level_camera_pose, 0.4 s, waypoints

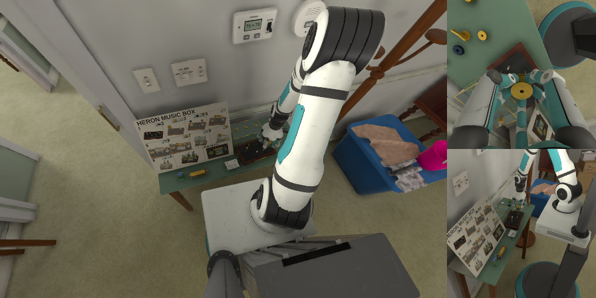R 239 798 473, 0 100 0, -92 0 -38, 33, tips 0 -22 147, 22 -7 146, 15 21 146, -15 21 146, -23 -8 146. Camera 915, 0 88 47, 100 0 0
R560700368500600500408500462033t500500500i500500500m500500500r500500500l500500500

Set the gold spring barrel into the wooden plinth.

R533695363500600500410500456018t500513494i485505492m488484491r511484491l516506492
